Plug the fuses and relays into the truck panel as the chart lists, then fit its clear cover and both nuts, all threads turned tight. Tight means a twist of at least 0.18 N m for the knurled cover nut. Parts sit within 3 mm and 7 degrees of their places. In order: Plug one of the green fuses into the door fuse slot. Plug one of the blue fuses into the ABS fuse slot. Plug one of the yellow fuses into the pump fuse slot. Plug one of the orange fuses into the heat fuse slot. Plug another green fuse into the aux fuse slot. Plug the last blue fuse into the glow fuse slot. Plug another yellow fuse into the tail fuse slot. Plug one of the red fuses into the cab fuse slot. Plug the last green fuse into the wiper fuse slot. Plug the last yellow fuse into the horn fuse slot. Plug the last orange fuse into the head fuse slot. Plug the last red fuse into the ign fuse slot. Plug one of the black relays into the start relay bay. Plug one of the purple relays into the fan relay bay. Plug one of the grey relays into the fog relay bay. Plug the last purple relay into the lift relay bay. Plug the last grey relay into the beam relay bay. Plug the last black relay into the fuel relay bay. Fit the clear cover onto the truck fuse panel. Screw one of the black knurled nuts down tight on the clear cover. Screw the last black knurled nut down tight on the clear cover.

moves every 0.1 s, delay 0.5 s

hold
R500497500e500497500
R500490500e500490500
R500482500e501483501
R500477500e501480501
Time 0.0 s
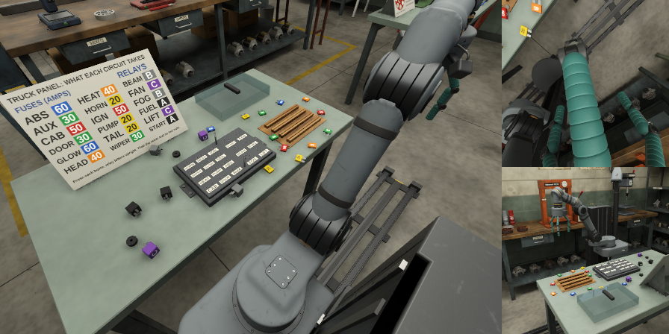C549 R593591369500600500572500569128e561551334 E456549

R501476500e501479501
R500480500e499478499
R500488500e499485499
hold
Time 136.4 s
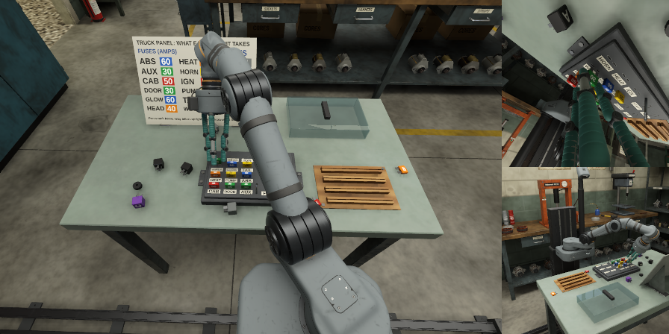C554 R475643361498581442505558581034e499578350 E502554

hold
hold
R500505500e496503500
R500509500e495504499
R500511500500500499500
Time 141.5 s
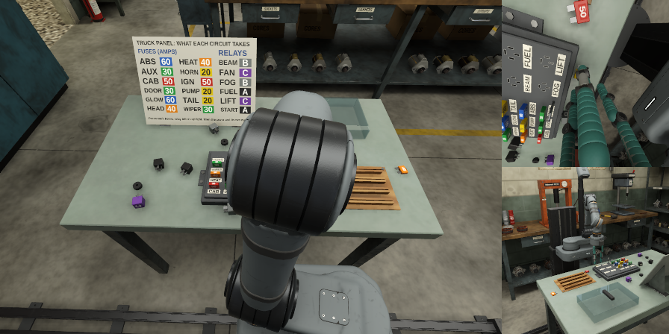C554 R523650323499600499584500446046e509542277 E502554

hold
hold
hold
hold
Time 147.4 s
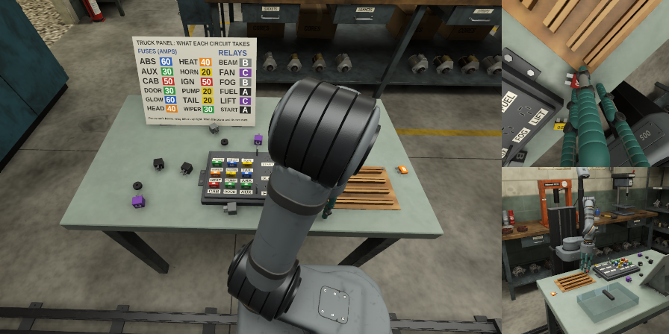C554 R552658327514599500599486492038e519545291 E502554

R499494499500500501504
R497490497500500502500
R493491488501499505500
R488495481502498509500
R489502481503498509500
R492509485502499507500e505502493
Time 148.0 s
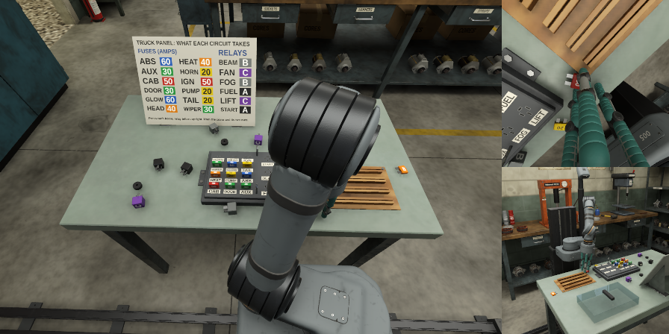C554 R552659327514599500599486492035e519545291 E502554

R495511492500499505500
R498508497
R500505500
hold
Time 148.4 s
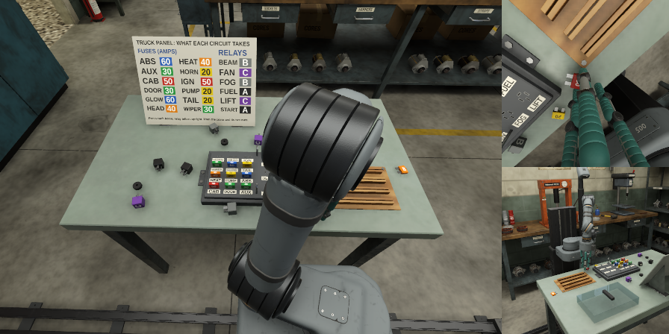C554 R549655322506600502600494494034e517543285 E502554

hold
hold
hold
R500500500500500500512
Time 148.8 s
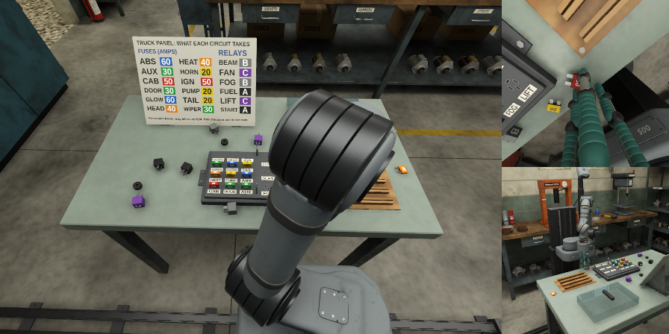C554 R546659318499600504600502495034e519544284 E502554

hold
hold
hold
hold
hold
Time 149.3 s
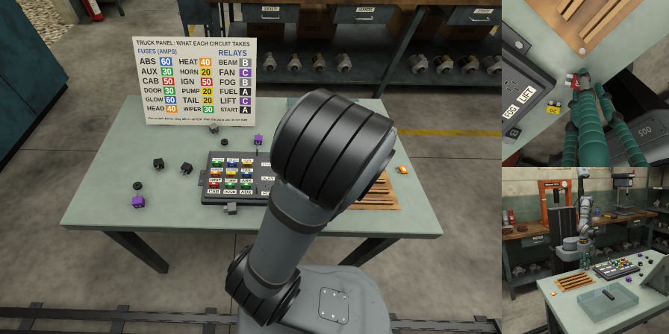C554 R546659318499600504600501495034e520544284 E502554

R500496500
R500489500
R493482500500496499500
R480479499499489499500
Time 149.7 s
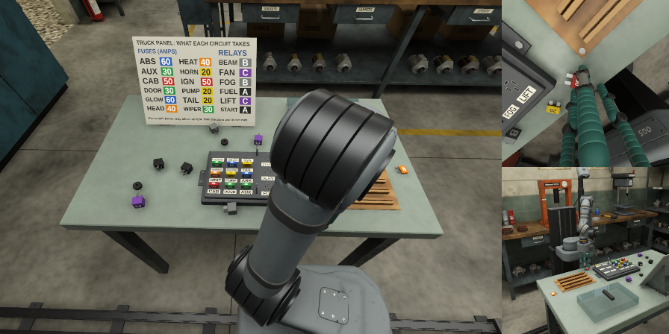C554 R546659318499600504600501495046e520544284 E502554

R466481499499482499500
R455487499498477500500
R453495498498475500500
R458501499498477500500
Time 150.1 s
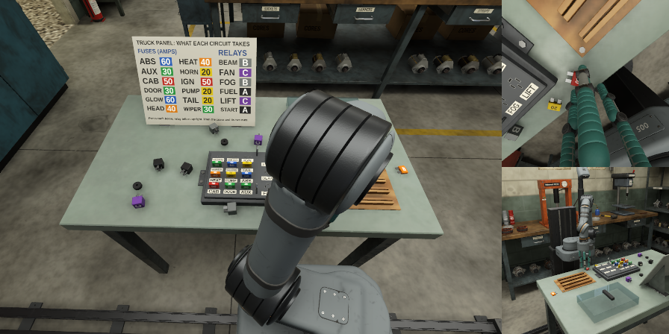C554 R546656318499600504600501496047e518543283 E502554

R468505499498483500500
R480508499499489501500
R490507499
hold
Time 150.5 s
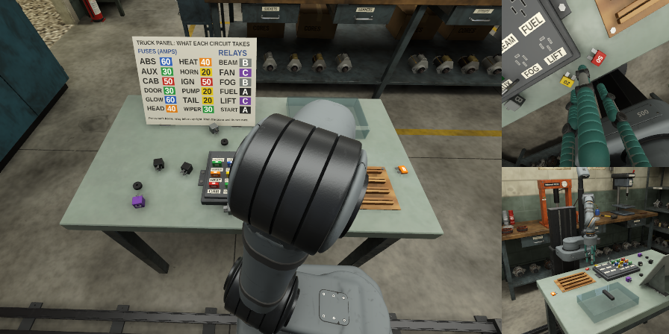C554 R531649318500600502597500524046e510542274 E502554

R499501500500500501500
hold
hold
R501504502
